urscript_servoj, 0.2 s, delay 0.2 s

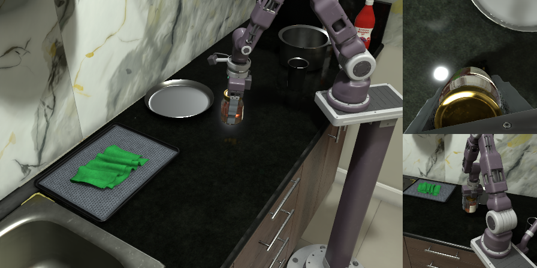R joints 7 32 -1 124 -1 19 9, 449 -96 66, 8 -2 -100, -28 -96 0, 68. Camera 789 1023 883, -17 -77 -61, -98 21 0
servoj([0.1267, 0.5618, -0.0108, 2.1565, -0.0198, 0.3396, 0.1649])
rq_move(97)

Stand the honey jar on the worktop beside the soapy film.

servoj([0.0878, 0.5606, -0.0120, 2.1476, -0.0213, 0.3499, 0.1824])
rq_move(120)
